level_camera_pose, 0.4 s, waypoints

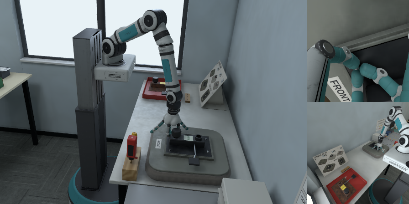R 145 862 1288, 0 100 0, 20 0 -98, 7, tips 0 -10 132, 109 -35 133, 6 9 132, -8 10 132, -105 -34 136. Base. Camera 948, 2 45 89, 100 -5 0
R536716572500600500520500402007t500500500i500500500m500500500r500500500l500500500 B500500500

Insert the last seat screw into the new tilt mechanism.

R537716573500600500520500402004t500501500m499499500r502499499l497499497
